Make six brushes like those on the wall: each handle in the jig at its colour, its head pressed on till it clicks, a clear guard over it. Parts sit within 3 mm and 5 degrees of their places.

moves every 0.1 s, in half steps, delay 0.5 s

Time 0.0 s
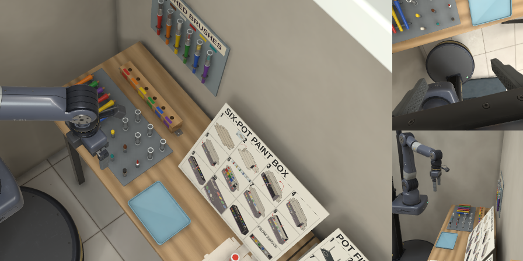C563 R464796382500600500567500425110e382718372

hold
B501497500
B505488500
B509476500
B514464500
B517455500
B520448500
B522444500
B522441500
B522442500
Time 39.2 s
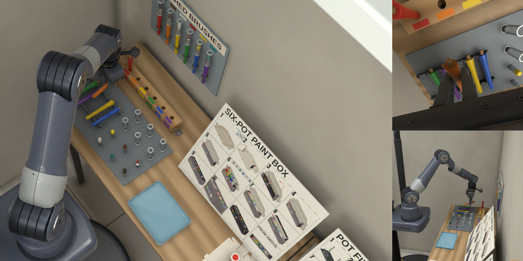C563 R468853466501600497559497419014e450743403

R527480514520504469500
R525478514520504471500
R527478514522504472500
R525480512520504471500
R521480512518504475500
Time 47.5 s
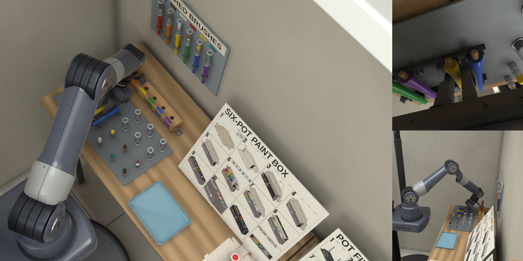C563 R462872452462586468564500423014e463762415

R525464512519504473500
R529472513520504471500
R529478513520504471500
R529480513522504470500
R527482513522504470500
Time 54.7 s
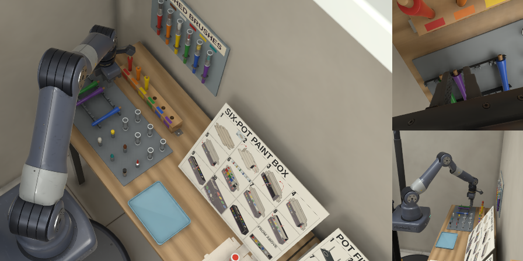C563 R464862472499600495560497420022e450750410

R480500501487498518500
R487500499491500514500
R493498497
R497498497499500502500
hold
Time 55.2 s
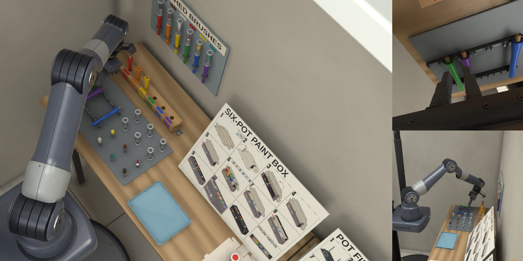C563 R455863473471592475564499423022e454763419

hold
R496510494
R491522490
R484534485
R481540482
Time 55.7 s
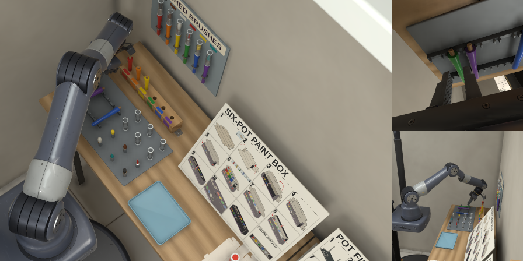C563 R452863474462586468564500423022e455769422

R484532485
R491518490
R498508495
hold
hold
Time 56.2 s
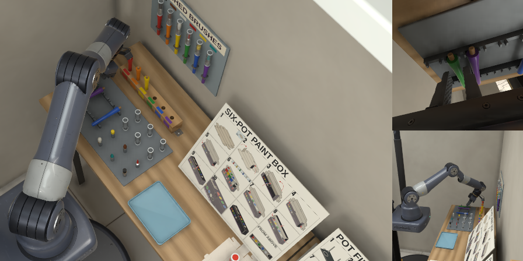C563 R449869471462586468564500423022e455770422

R499496497500500500478
hold
hold
hold
R501496498
R501486498
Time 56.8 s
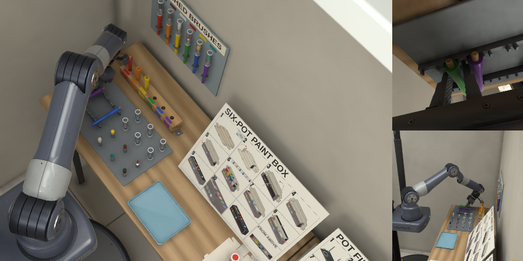C563 R447873470462587468564500423022e454771423

R503470497503500499500
R510450495505502493500
R520436493507502488500
R533442491512504479500
R545458489517506472500
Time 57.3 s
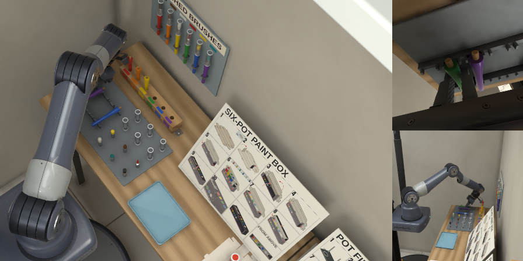C563 R447872470462586467564500423014e454771423

R547470488520506471500
R547478488520506471500
R549482489520506469500
R549484491520506469500
R549484489518506469500
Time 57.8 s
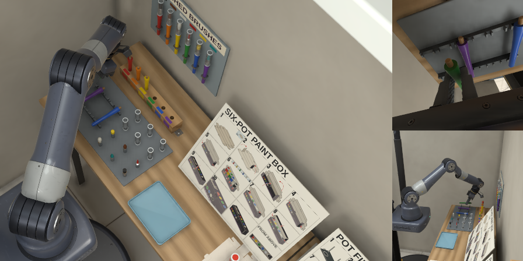C563 R452860469470592474563498422014e453759416

R552484488518506469500
R549482489518506469500
R549482489520506471500
R550482487520506471500
R550480487518506469500
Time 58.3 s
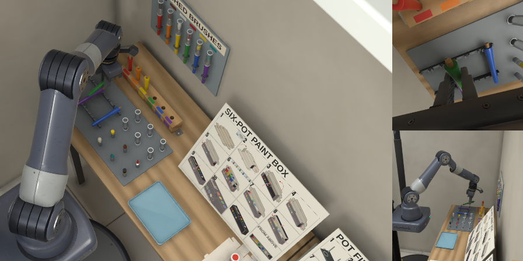C563 R465854467496600493557497418014e451745405

R549478489518506469500
R549480489520506469500
R550480487520506469500
R548478486518506470500
R546478487517506472500
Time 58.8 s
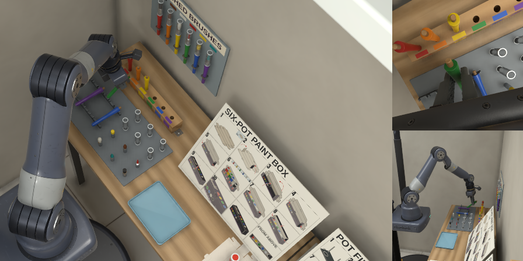C563 R479850464524597510551496414014e449737396

R540480490516504474500
R531484493512504481500
R519490495509504488500
R510494495505502493500
hold
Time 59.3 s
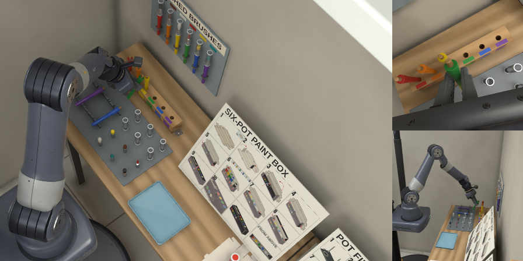C563 R492845461551583524546498411014e448734392

hold
hold
R506500500501500496500
R512502502506500490500
R521506508509500482500
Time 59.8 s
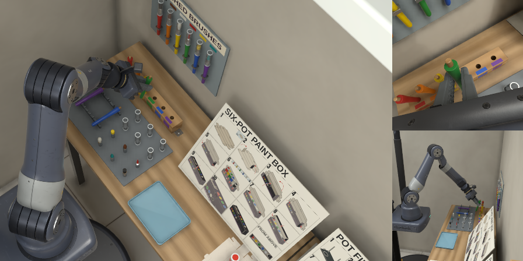C563 R499842460563572530543500410014e448733391

R528510511512500475500
R528514511514500473500
R522518510512500479500
R512522507507500488500
R506524502502498494500
R503522499
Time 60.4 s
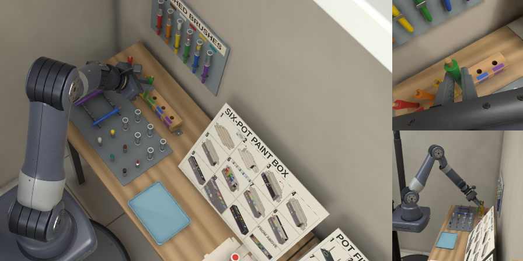C563 R501843460568566532543499410014e448735394

R501522496501500498500
R499528497
R499534497
R501532498
R501526496
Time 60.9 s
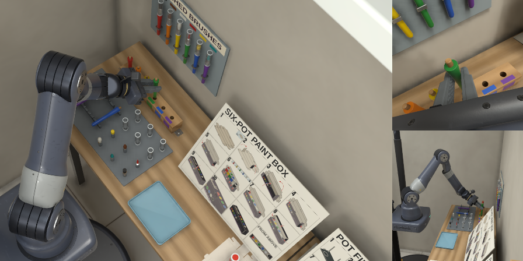C563 R506848463577551537543500410014e451743403

R500514496
hold
hold
hold
R501500498500500500510
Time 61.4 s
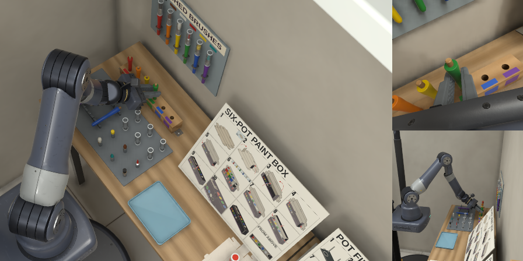C563 R506857463578550537543499410014e452749409

R501500498500500500508
R501498498
hold
R495494496
R486490491
R472482485499500504500
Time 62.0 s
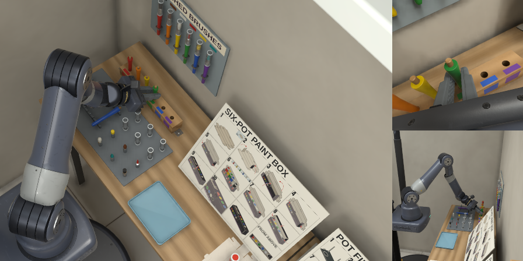C563 R506859463578551537543499410017e452751410

R457476479494498510500
R455480476489498517500
R466490483484498524500
R475498488480496529500
R476500489480496531500
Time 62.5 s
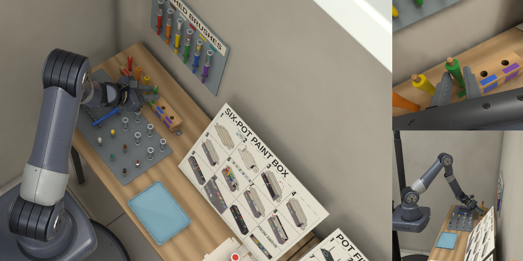C563 R505858462578551537543499410022e451750409

R476502489480496531500
R478502491480496531500
R480502490480496531500
R478502490482494531500
R478502491482494531500
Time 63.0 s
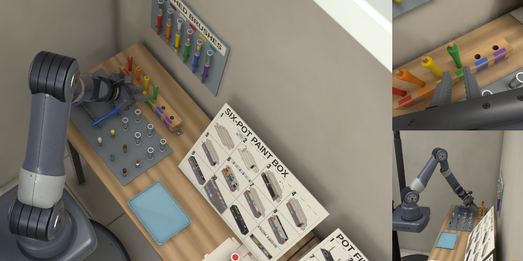C563 R495854458567568532546497411022e447740400

R478502491480494531500
R478504491479494533500
R478502490482496531500
R476500489482496531500
R476502489480494531500
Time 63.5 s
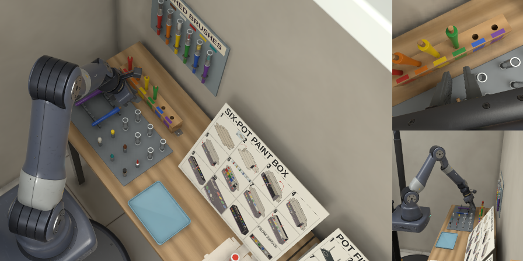C563 R489855456543588520551495414022e449736394

R478502491480494531500
R478502490482496531500
R478502490482496531500
R480502490480496529500
R480504490480496529500
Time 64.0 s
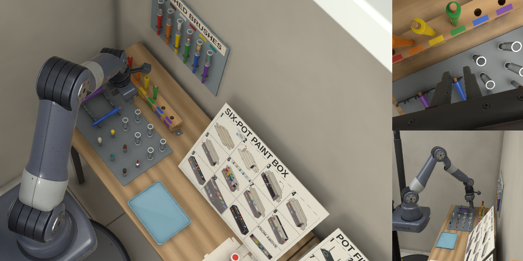C563 R483855454515599504556495417022e454737395

R478508490482496530500
R480512490482496530500
R482516491483496528500
R486520492486496520500
R491524495491498512500
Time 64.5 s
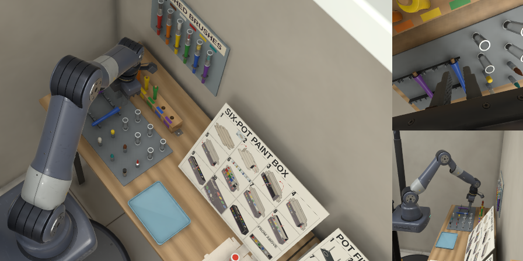C563 R477856452487598486561496421022e459744401

R496518494498500506500
R498508495499500502500
R499500497
hold
hold
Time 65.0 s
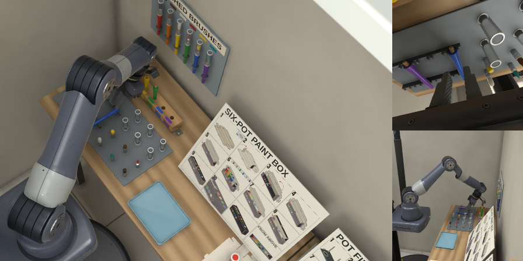C563 R472860450464588469564500423022e465755409

R496510494
R491522490
R485534484
R481540482
R484532485
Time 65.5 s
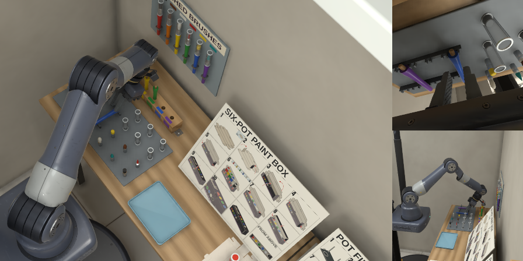C563 R471863450462587468564500423022e466757410

R491518490
R496508494
hold
R501498498
R501498498500500500478
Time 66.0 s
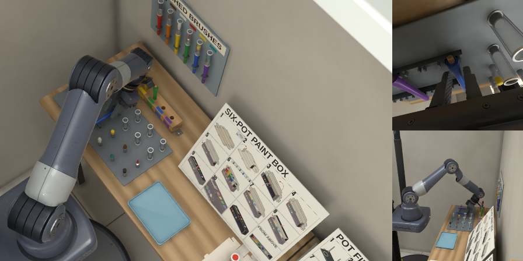C563 R468871447462586467564500423022e466759412

hold
hold
hold
R501496498
R501484498
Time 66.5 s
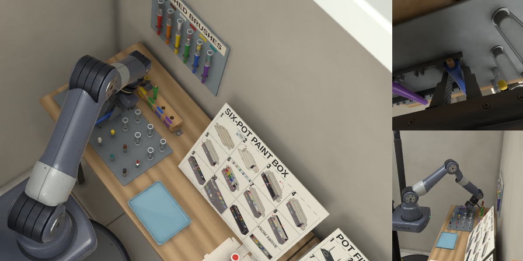C563 R467873446462587468564500423022e466760412

R501468498
R503442497503500497500
R511422500505502491500
R522422500511504483500
R532436501514506473500
R535452503518508470500
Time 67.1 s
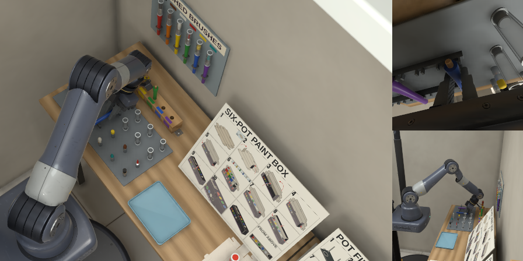C563 R467871446462587468564500423014e466759412

R537468504518508469500
R537478504518508469500
R536484505518508469500
R537488504518508469500
R537490504518508469500
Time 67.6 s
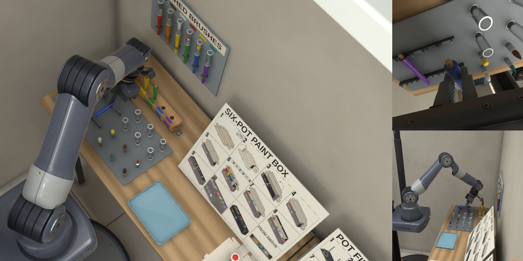C563 R472854447473593475562497421014e461745402

R539490504519508467500
R539490504519508467500
R538490502518508469500
R538490502518508469500
R540488502518508469500
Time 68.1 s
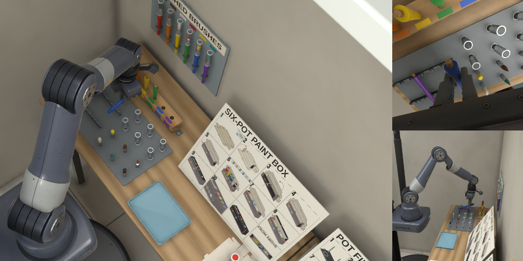C563 R482848449500600493554494416014e456736392

R540488502518508469500
R538486502518510469500
R536486501518510469500
R536486501518508469500
R533486502517506472500
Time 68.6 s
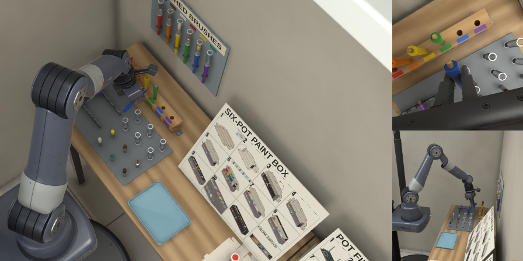C563 R493846450530595510546494411014e452732387

R523488500512504479500
R513492499508504486500
R507496498
hold
hold
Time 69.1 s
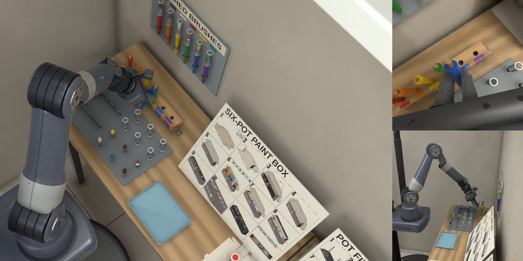C563 R503843451557579521538498407014e451732387

hold
R504500500504500495500
R512502502506500490500
R521506506507500481500
R529510509510500474500
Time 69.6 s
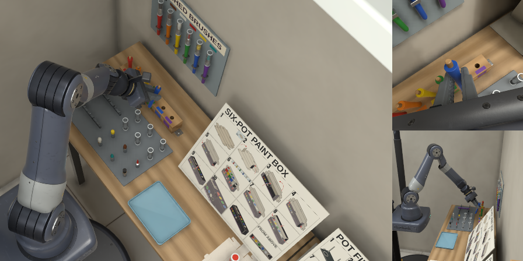C563 R506842451566571524535499406014e451732389

R529516509511500472500
R525520507509500476500
R514522503508500486500
R506524500
R501522498501500498500
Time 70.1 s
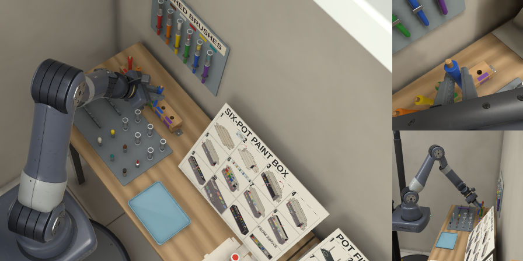C563 R509843452573563527535500406014e451734391

R501522498
R499528497
R501534498
R501532498
R501526498
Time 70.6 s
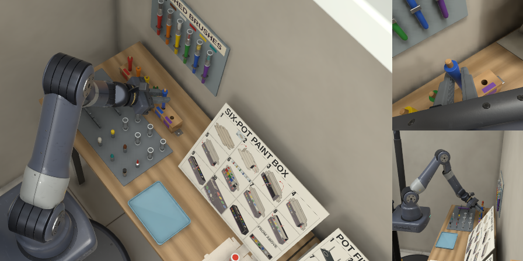C563 R514849454581550530535500406014e455743401

R499514497
hold
hold
hold
R501500498500500500510
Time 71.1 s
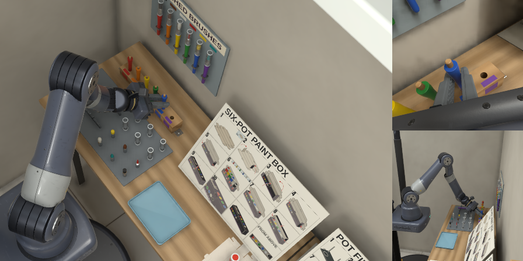C563 R514857454581550530535500406014e456749407

R501500498500500500508
hold
hold
R500496496
R490492494
R478486491
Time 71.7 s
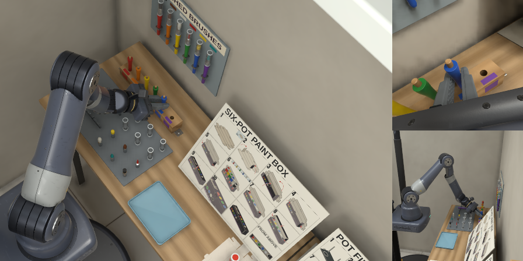C563 R514859454581550530535500406017e457750408

R457480490497498507500
R442480489492498514500
R446488496488496521500
R454502504483496528500
R458508510482494531500
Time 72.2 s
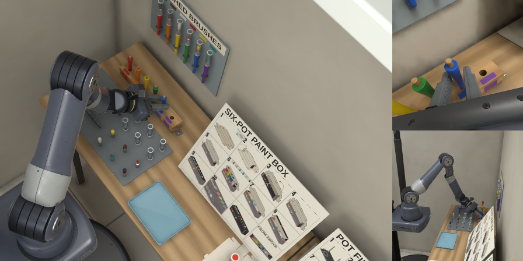C563 R513858454581550530535500406022e456750408

R461510513482494531500
R463510512482494531500
R463510512482494531500
R463510512482494531500
R462510511481492533500
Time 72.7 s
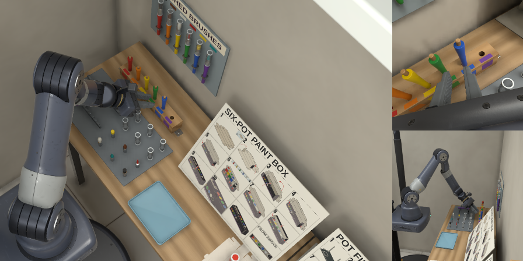C563 R500855453572564527538497407022e449741401

R460510510481492533500
R460510510482494531500
R460508510482494531500
R460508510483494532500
R462506509483494532500
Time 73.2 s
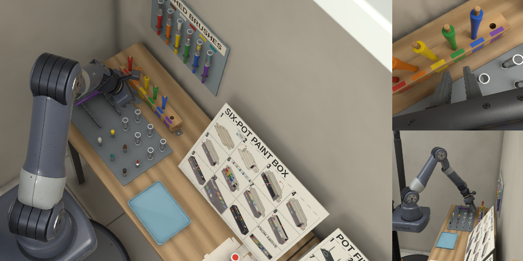C563 R489858457548586518544493411022e449739399

R462504509482494531500
R460506510482492531500
R460506510483492532500
R462502509483494532500
R462500509483494532500
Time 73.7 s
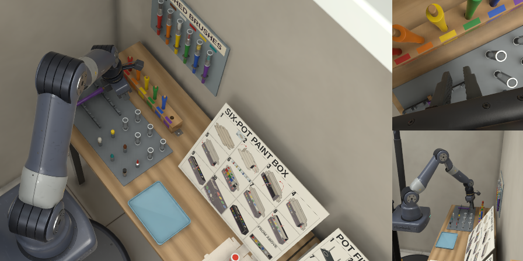C563 R479861461520598504551493415022e451742402

R462502509482494531500
R462502509482494530500
R467500507486494527500
R472500506487496523500
R479500505489498517500
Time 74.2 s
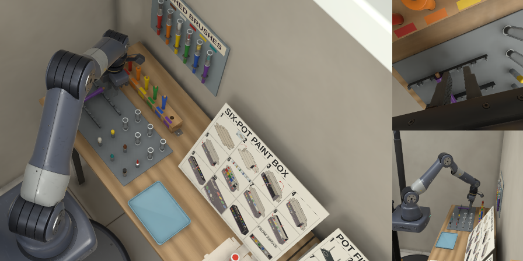C563 R468862464491599487558495419022e454750409

R484500502493498512500
R492498499497498507500
hold
hold
hold
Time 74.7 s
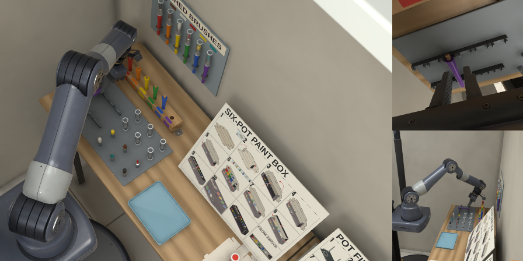C563 R459863467467590471563499423022e457762417

R496510494
R489522489
R485534484
R484540481
R485532484500500500500
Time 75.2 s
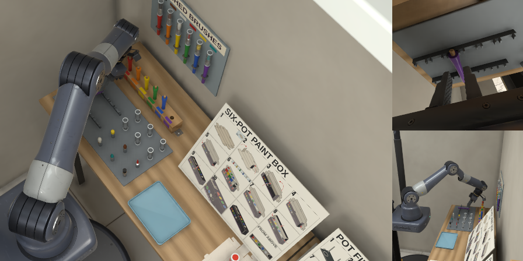C563 R457863468462587468564500424022e458765419

R491518490
R496506494
hold
hold
R500498500500500500478
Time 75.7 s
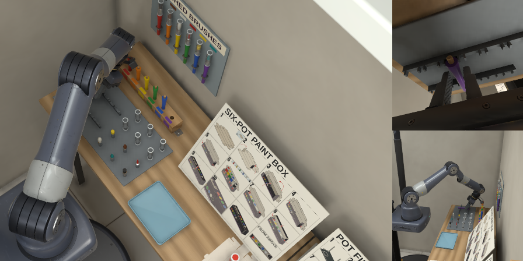C563 R453871465462587468564500423022e457767420

hold
hold
hold
R500496496
R500486496
R501470498
